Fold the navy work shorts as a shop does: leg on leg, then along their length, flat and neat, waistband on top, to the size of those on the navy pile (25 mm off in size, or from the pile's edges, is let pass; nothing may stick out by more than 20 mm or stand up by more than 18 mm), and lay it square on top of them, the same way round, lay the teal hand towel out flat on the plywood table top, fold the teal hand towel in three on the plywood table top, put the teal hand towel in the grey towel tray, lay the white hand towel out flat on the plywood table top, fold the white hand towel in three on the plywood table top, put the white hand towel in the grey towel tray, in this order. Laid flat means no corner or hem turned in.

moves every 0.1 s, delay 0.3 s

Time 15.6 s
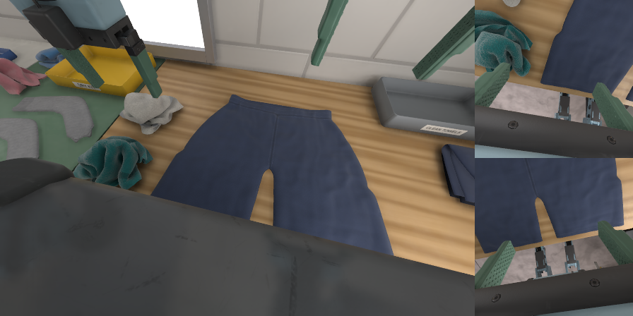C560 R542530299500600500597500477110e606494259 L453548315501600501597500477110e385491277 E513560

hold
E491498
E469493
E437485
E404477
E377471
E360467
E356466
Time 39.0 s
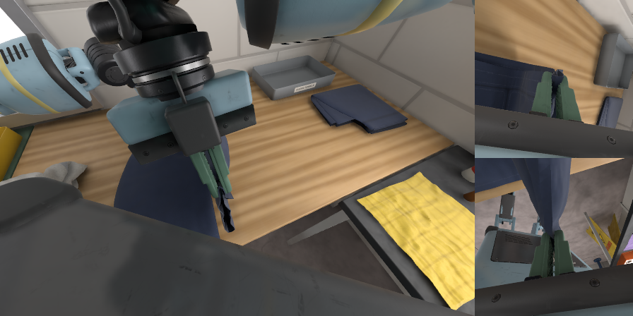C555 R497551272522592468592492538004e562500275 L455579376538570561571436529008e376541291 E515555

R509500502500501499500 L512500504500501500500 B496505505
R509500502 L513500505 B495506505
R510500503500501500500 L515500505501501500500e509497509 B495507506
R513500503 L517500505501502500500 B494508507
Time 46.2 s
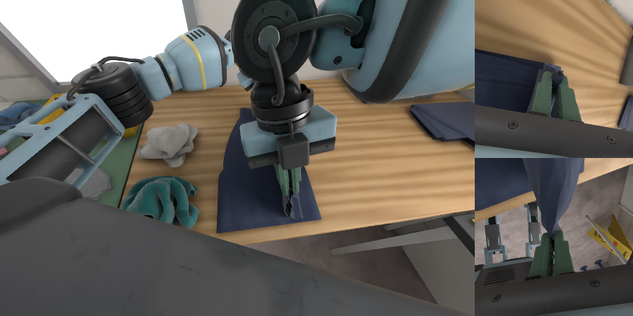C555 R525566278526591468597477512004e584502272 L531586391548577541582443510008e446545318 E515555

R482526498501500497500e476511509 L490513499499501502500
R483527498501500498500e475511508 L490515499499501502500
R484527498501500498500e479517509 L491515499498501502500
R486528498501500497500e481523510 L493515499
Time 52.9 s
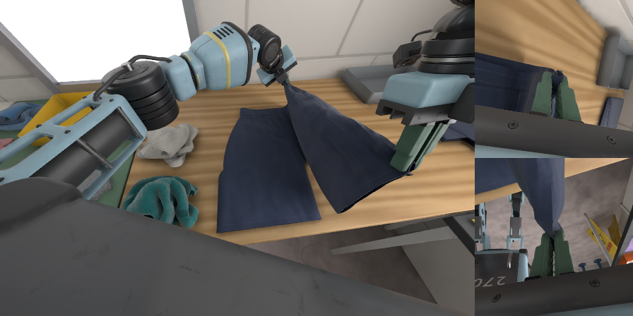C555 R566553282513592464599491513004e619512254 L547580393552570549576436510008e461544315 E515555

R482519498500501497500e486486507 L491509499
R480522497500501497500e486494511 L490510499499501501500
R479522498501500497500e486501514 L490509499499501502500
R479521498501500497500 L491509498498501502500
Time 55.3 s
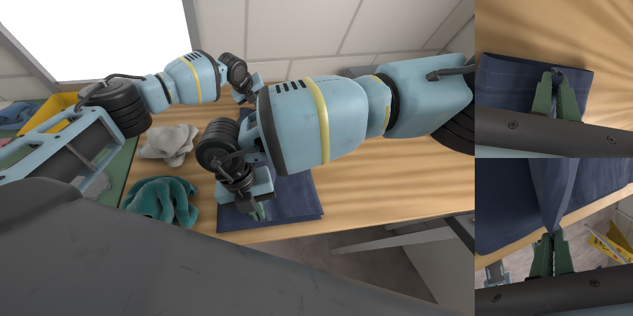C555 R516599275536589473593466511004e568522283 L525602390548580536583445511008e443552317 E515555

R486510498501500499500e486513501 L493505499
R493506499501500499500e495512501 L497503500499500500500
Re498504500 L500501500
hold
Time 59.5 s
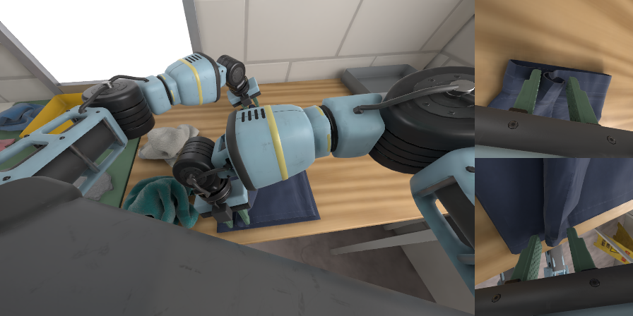C555 R503609274534591475594468512035e558534285 L519608390540586532588454511034e444553317 E515555

R486495499499500507500 L485495497498500509500
R480495499499500507500 L478494497499500509500
R479494499499500506500 L474493498499500508500
R481492500500500506503 L477491497499500508503
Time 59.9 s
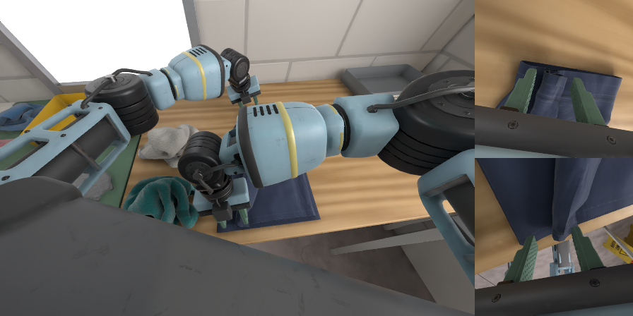C555 R500607274522594473597480512046e562534285 L516606390528591529594467511046e447550317 E515555

R489490501500500505500 L484490498499500506500
R496489502501500503500 L491489497499500504500
R499487504501500502500 L494488498498500503500
R499485505502500503504 L495486498498500503503
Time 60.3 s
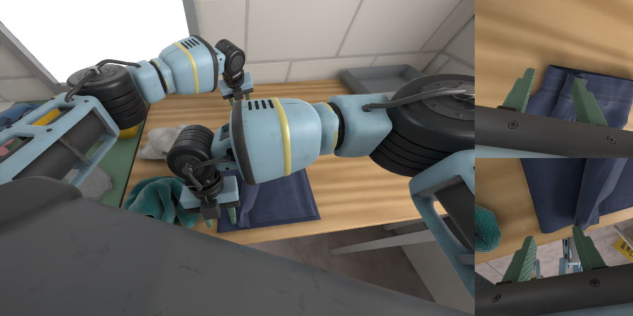C555 R492604273513595472599490512049e561535285 L506603389517594528597479512049e443547318 E515555

R500483506502500503500 L496485497
R500481506501500502500 L496484496499500502500
R500479507501500502500 L496482496498500503500
R500478508502499502504e506485498 L497481496498501503505
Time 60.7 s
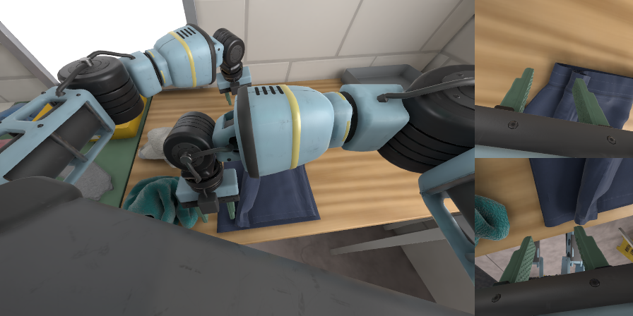C555 R491599275510596474599493512053e562533285 L503598388513596526598483512052e442543318 E515555

R501476508502499502500 L498479496499501502500e500485501
R502474508501500503500 L498478495499500502500
R503472509501500503500 L498476495499500503500
R503472510502500502503 L500476495498500503503
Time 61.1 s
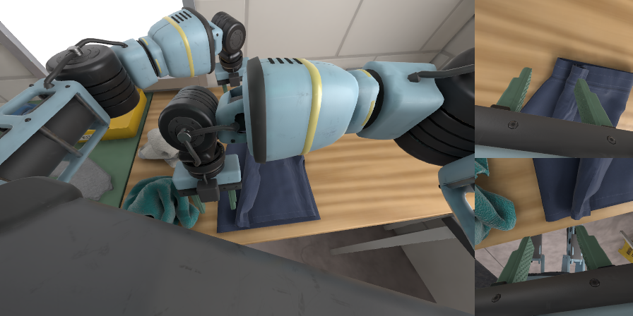C555 R491589278507597477599496513057e564528284 L502589386510597524598487512057e442539318 E515555

R502478509501500501500e504485496 L500481496
R502484506500500501500e504489497 L500487497
R501491503e502496499 L499494499
L500498500
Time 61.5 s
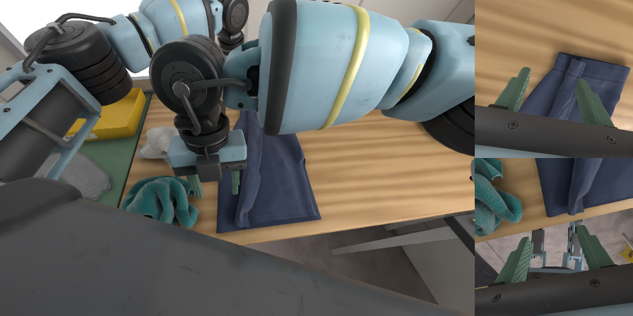C555 R492577282503598479599499513060e567522283 L501579384507597522599491512060e442532318 E515555

hold
L500500500500500501500
hold
hold
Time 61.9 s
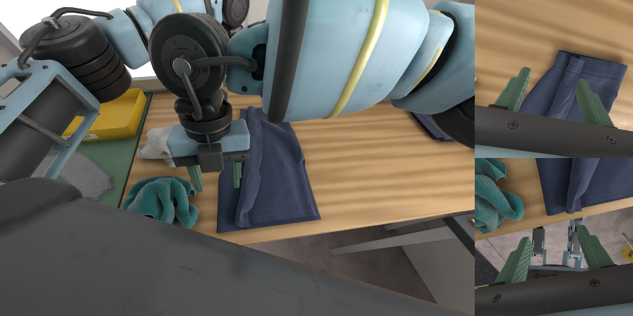C555 R493573283502598479599500513060e568519282 L501576383506597522599491512060e443530318 E515555

B500499500
B504495502
B510488506
B517480510
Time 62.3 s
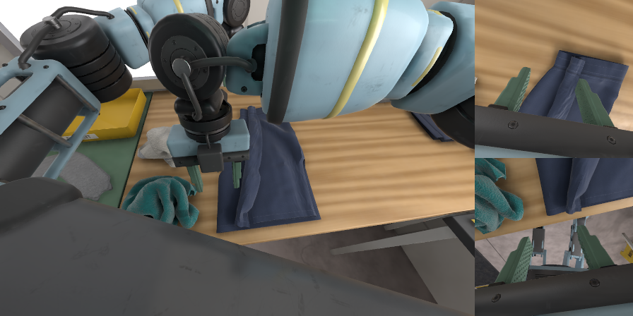C555 R493573283503598479599500513060e568519282 L501576383505597522599492512060e443530317 E515555

B523474513
B526470514
B526470514
B523473513
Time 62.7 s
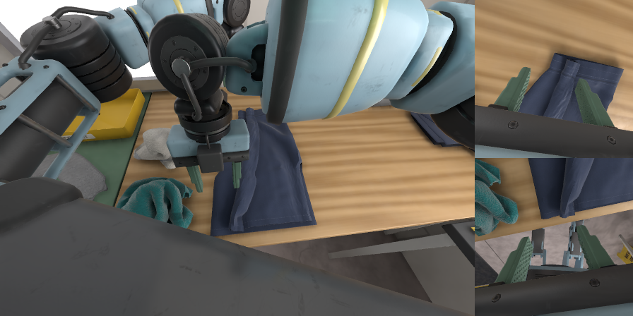C555 R493573283503598479599500513060e567519281 L501576383506597522599492512060e442530317 E515555

B518478511
B511486507
hold
hold
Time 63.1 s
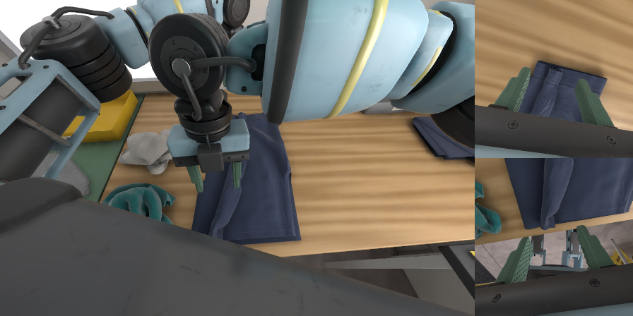C555 R493574283502598479599500513060e566519281 L501576383505597522599492512060e442530317 E515555

R498500499500501500503 L498499499500501500503 B500500500
R500500500500504500500 L500500498500504500500
R502500501499508501504 L503501496499508501503
R501501500499512501500 L502501493499512502500
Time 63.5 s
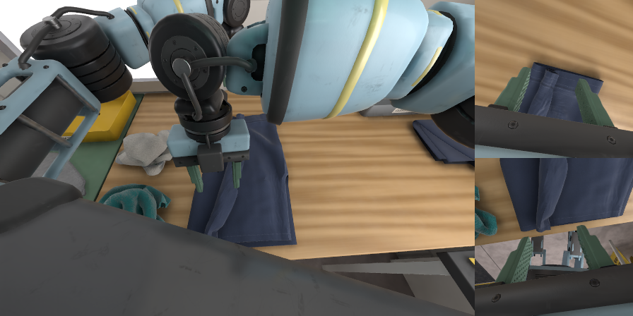C555 R493574283503598479599500513060e568520283 L501576383505597522599492512060e444530318 E515555

R500501499499515501504 L500501490499515502504
R501501499498517501500 L501502490499517502500
R502502500498518501503 L503502491499518502504
R502503501498518501500 L503503491499518502500
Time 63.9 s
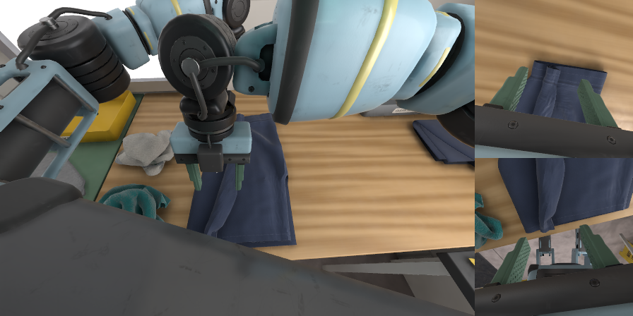C555 R493574283498597478600501499071e570520282 L502576381507598520600494498070e442530318 E515555

R502504500499517501504 L503503491499517502504
R502504500499517502500 L503503491499517502500
R503504500499517502504e512499497 L504504491499517502503
R504505500498517501500e513497496 L504505492499517502500e500499500
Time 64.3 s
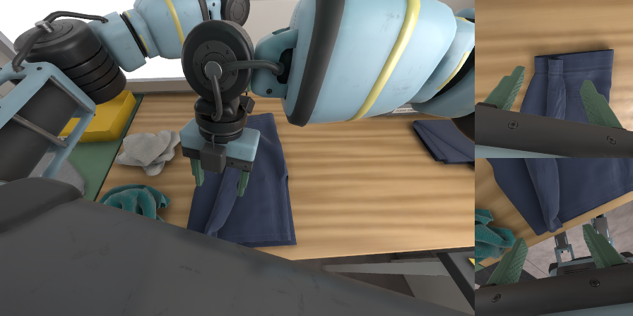C555 R493575283491597476596502473078e574520282 L502577377509598517596496472078e439531318 E515555

R504506500498517501504 L504505492499517502504
R504506501499517501500 L504504493499517501500
R505508500499517501504 L505507492498517502504
R505507501498517501500 L505506493499517502500
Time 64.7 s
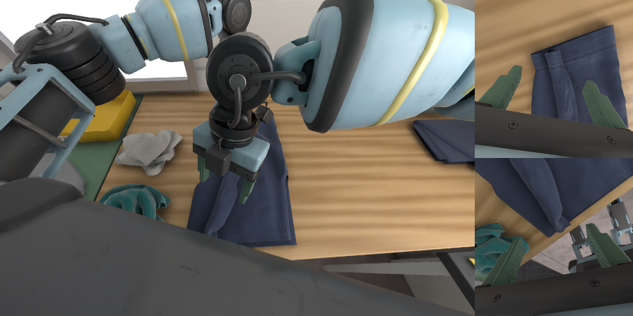C555 R495577283483596477586503449086e580520280 L504579373509599514586499449085e439532318 E515555

R505508500498517501504 L505506493499517502504
R505508501499517501500 L504507493499517502500
R505509501499517502504 L505508493499517502504
R506509501498517502500 L505509494499517502500
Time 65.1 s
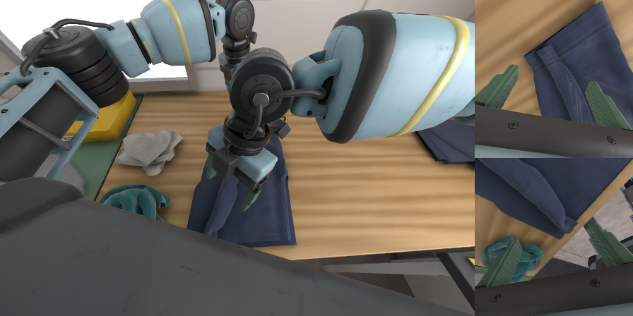C555 R497580283476595481570503429094e585520279 L506581370510599510570500429093e439533318 E515555

R506510500498517501504e511498495 L506509494499517502504
R506511501499517501500e511495494 L506509494499517502500
R506511501499517501504 L505509494499517502504e507501500
R507512501498517501500 L505510494499517502500
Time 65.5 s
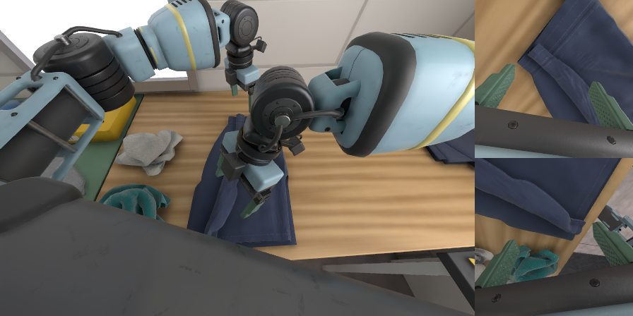C555 R499584284470594485550503413102e591521277 L508585367509599506550501413101e441535318 E515555

R507511501498517501504 L506510495499517501504
R507513500499517501500 L506513495499517502500
R507514501499516501500 L506512496499516502500
R508517501499511501500 L506514495499511501500
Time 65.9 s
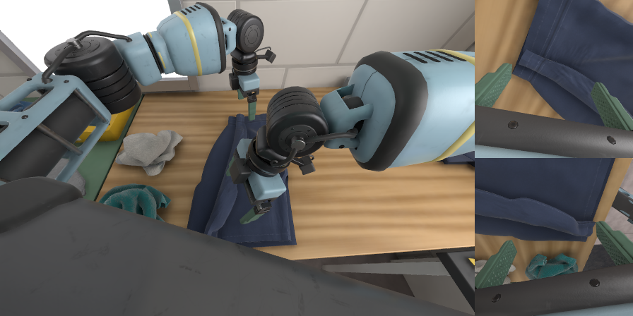C555 R502589284465593492526501404110e595520275 L511589365507600503526501403109e444537318 E515555

R509522500499506501500 L507520496500505501500
R509529499500502500500 L508528497500502500500
R510533499 L509532498
R509529499 L507529498
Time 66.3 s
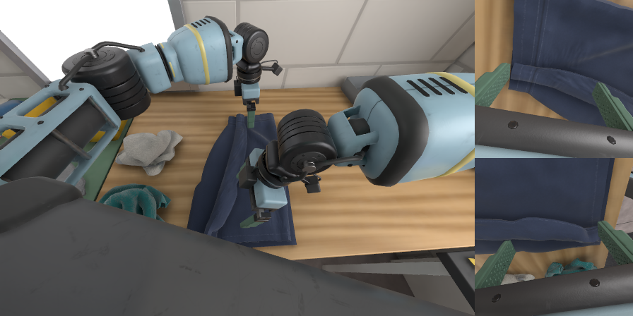C555 R505595284463593497507500400110e599521273 L513595362505600500506499400109e447540318 E515555

R507521500 L505520498
R503510500e499501501 L502509499
Re498498501 L501503499e501498500
hold
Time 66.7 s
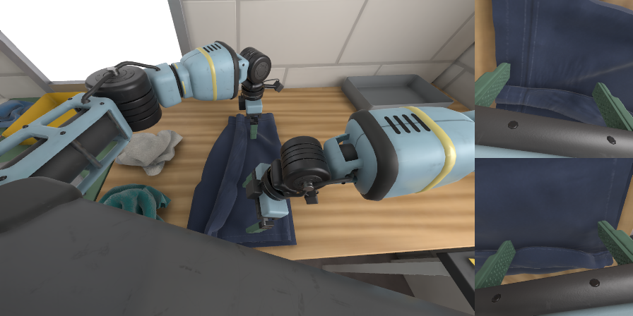C555 R509607284463593497506499400110e601528273 L516606361505600500505499400109e451547317 E515555

hold
hold
hold
R495500500 L496500500
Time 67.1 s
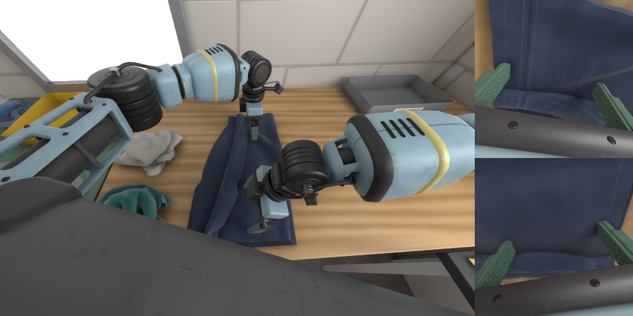C555 R509609284463593498506500400110e601529274 L517609361506600500506500400109e451547317 E515555

R490501500 L493500500
R485501500 L489501500
R482501500 L486501500
R481501499 L484501500
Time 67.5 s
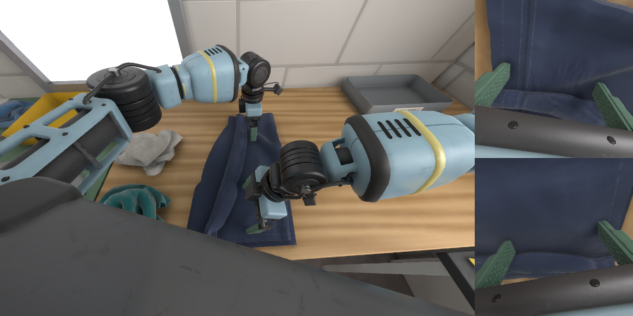C555 R509609284463593497506500400110e600529274 L516609361505600500505500400109e451547317 E515555

R481501499 L483501500
R481500499500501500500 L484501499
R481500499 L484501499
R481500500 L483501499
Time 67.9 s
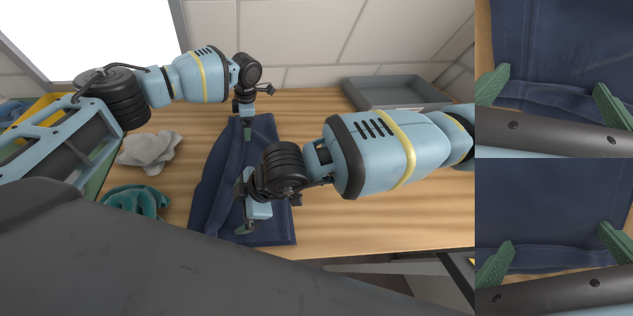C555 R501610283463593497506500400110e594530277 L510609361506600500505500400109e445547318 E515555

R481500500e482499506 L483501499
R481500499e481498505 L483500499
R481500499 L482500500
R479501499 L480500500
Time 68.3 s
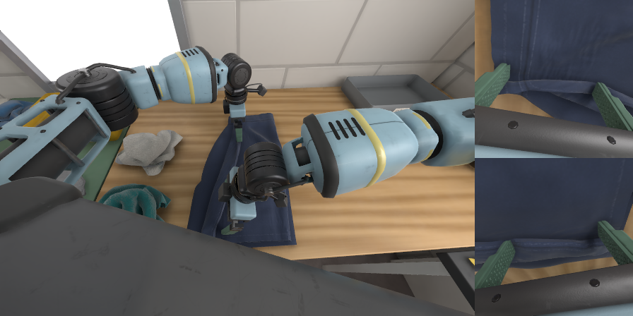C555 R492610283463593498505500400110e586531281 L503610361506600500505500400109e437548318 E515555

R478502498 L478503498500500501500
R477499499 L477499499
R477499499 L478499498
R478500499 L478500498
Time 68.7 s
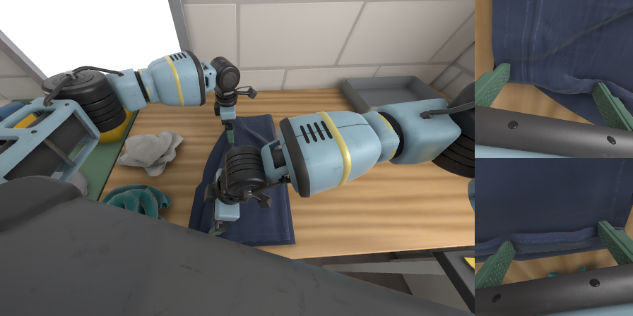C555 R484612283463593498505499400110e578533283 L495612361505600500505500400109e430549318 E515555

R480501499 L479500499
R482500499 L480500499
R485500499 L483500499
R490500499 L486500499
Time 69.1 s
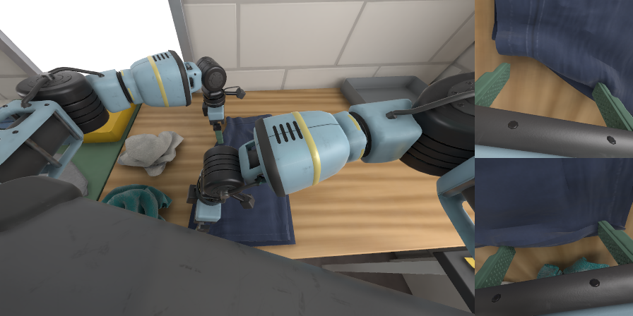C555 R474612283463593498505499400110e569535285 L485612361505600501506500400109e421549316 E515555

R494500500 L489499500
R497498501 L492498500
R499495501 L493496499
R500492501 L494494499
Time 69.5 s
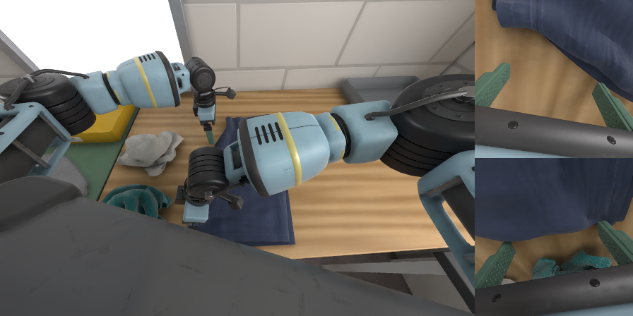C555 R469612282463593498505499400110e563536286 L479612360505600501506500400109e415549315 E515555

R500489501 L495491499e492493499
R501486502e501488499 L495489499e492491499
R501483502e502484499 L495486498
R500478503e503487498 L496482499
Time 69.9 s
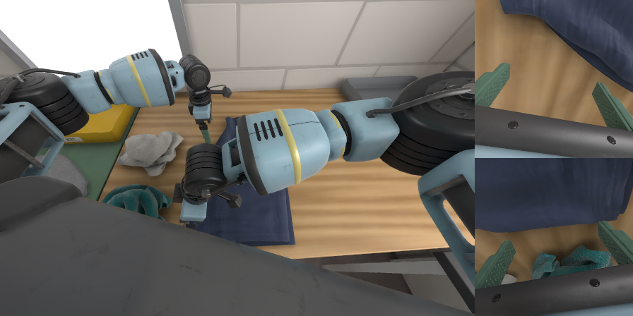C555 R468609283463593498505500400110e563535285 L476609360505600501505500400109e412548314 E515555

R501479503e505491499 L496484498
R501476504 L497480499
R502477503500500500500 L497483497
R502473504 L498479498
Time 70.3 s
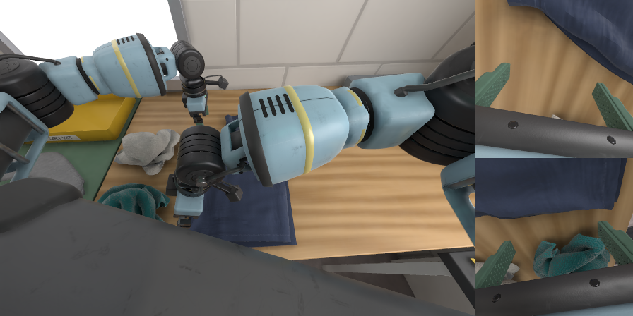C555 R468599283463593498505500400110e564528284 L473601359505600501505500400109e409543313 E515555

R502473504 L499479498
R502478503 L499483498
R501485502 L500488499
R501493501 L500494500
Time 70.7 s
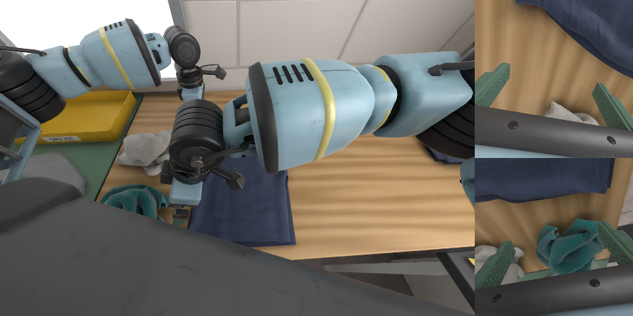C555 R469589285463593498505500400110e566523284 L472593358505600501506500400109e407539312 E515555

R500498500
R500500500
hold
L500500500
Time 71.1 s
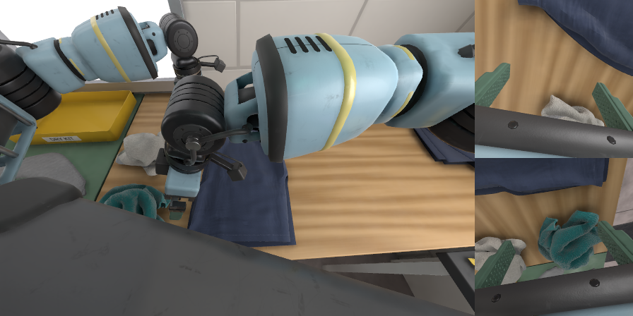C555 R470584286463593498505500400110e567521283 L472588357505600500506500400109e407537312 E515555

R500496500e501501500 L500495500e501504500
R500488500e501499500 L500486500501500500500e501507499
R500479501501500500500e501495499 L500478500e503504498
R500474500e501490498 L501472500e505497498
R500475500e501489498 L501473501e506494498
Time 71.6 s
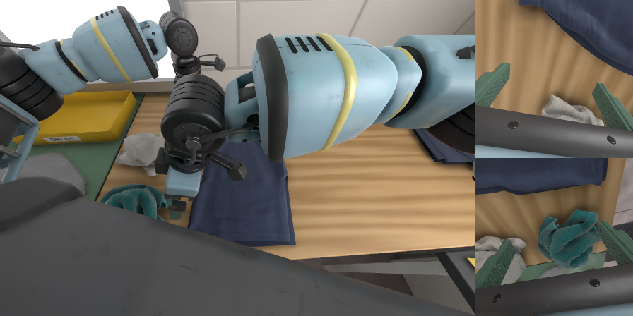C555 R470583286463593498505500400110e567522283 L472588358505600501505500400109e407539313 E515555

R501478500e500489497 L500477500500500500500e505493497
R500478500e499486496 L500478500e504489496
R500480500e499485496 L500480500501500500500e504487496
R500481500e499486495 L500481500e505488495
